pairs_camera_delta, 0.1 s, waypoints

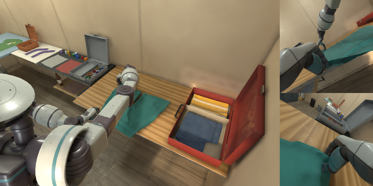R -180 -82 1562, 5 74 67, -75 -41 51, 36, tips 22 30 153, 29 86 155, 6 88 154. L -336 188 1261, 31 31 90, -40 90 -17, 0, tips 10 -59 148, 28 -61 152, 5 -74 156. Base. Camera 1006, -4 -74 -67

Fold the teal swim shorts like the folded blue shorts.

R: position x=+0 y=+1 z=+2 rotation rx=+0.1 ry=-0.1 rz=+0.1 grip=-21 thumb thumb_x=+1 thumb_y=+16 thumb_z=-4 index index_x=+0 index_y=-12 index_z=-3 middle middle_x=+0 middle_y=-5 middle_z=-2 | L: position x=+0 y=+0 z=+0 rotation rx=-0.1 ry=-0.6 rz=-0.7 thumb thumb_x=+15 thumb_y=-24 thumb_z=-11 index index_x=+2 index_y=+16 index_z=-8 middle middle_x=+1 middle_y=+16 middle_z=-8 | base forward=+0 left=+0 turn_left=+0.0
